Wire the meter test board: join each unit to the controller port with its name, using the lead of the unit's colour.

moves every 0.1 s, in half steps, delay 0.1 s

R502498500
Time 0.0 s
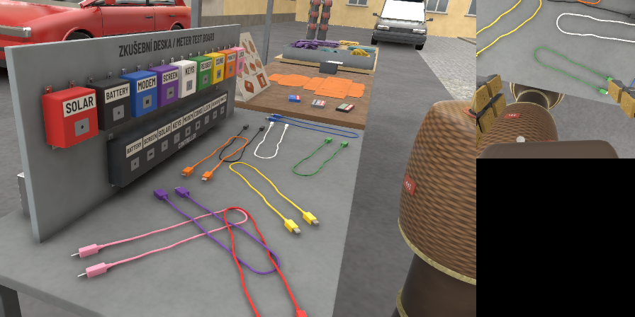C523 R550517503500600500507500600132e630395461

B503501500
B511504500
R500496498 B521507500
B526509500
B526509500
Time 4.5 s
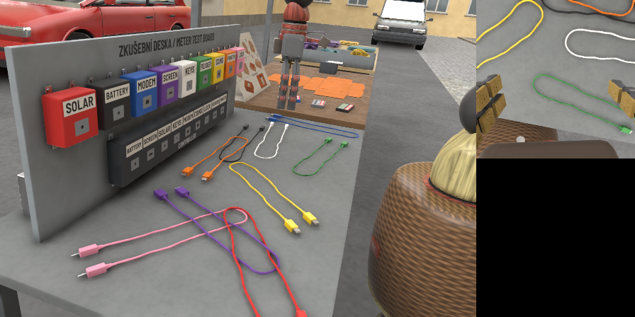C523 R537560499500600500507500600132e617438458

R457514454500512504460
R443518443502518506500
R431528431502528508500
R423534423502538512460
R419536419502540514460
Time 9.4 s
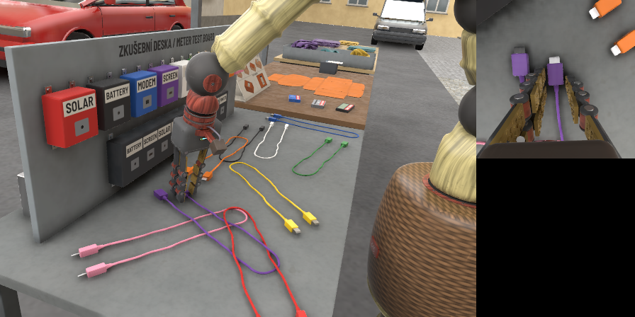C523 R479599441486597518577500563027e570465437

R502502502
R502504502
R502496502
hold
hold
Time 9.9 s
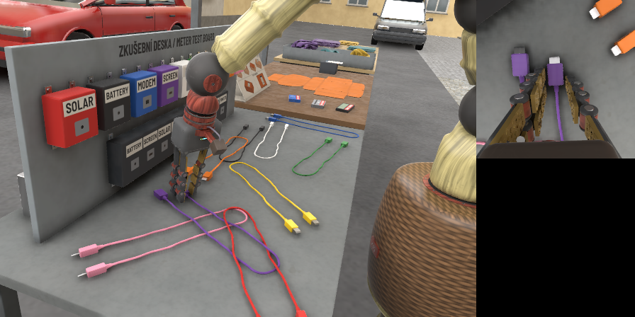C523 R479600441486597518577500563027e570465437

hold
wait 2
R502496500500500500490
hold
hold
R502498502
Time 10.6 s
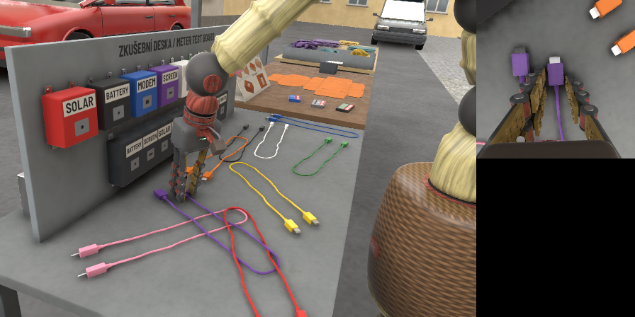C523 R479600440486597518577500563027e570465437

hold
hold
hold
R502496502498500500496
hold
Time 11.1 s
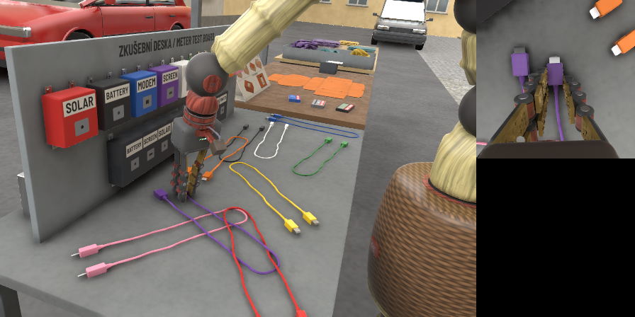C523 R479600440486597518577500563020e570465437

hold
R514492488
R522484476
R520458480500496500500
R510434496500488500500
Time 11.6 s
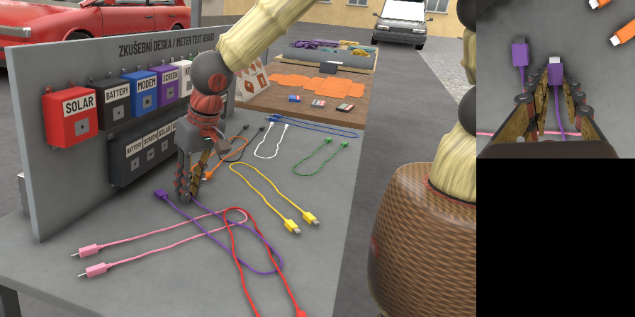C523 R482598437486597517577500564020e572463436

R490434520500470500500
R476452542498454498500
R471462550498446498500
R475462550500448500500
R476468540500460500500
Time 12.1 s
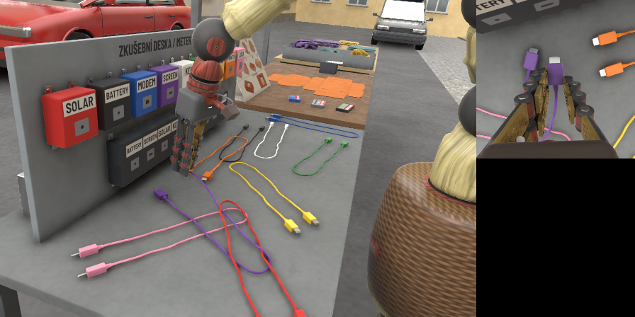C523 R478584445481598510550500586020e577457441

R472482530500474500500
R472496520502486500500
R478500512
R490498506
hold
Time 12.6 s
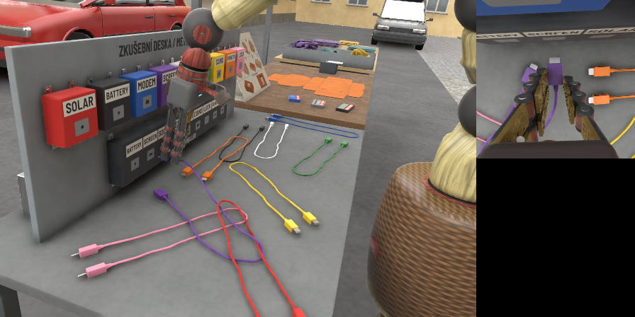C523 R471582451480598508535500594020e574458445

hold
hold
R500498502498500500490
R496498502
R492496504
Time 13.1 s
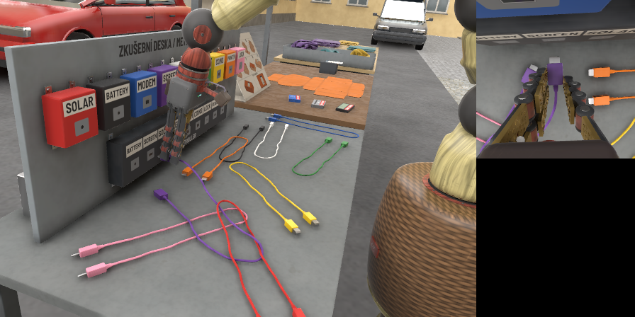C523 R471582451480598507535500594020e574458445

R492496506
R492498506
R492500506
R492498506
R492498506
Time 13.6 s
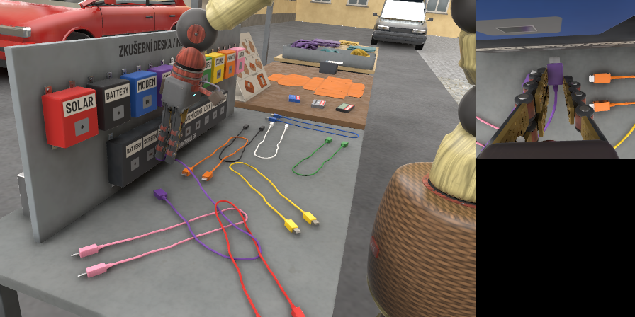C523 R468582452480598507535500594020e572460445

R492496504
R492496504
R492496506
R492498506
R492496506500500502500
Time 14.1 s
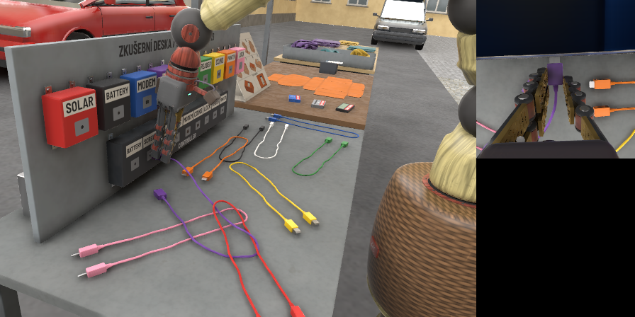C523 R465582453480598507535500594020e570461446

R490496506
R486496508
R484496508
R482498508
R482498508
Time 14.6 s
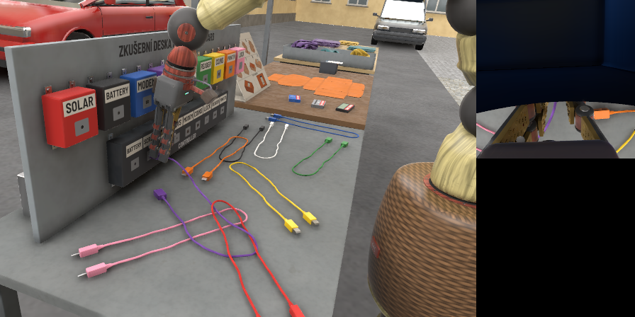C523 R464582453481598507535500594020e568463446

R486496508
hold
R490496506
R494496504
R498496502
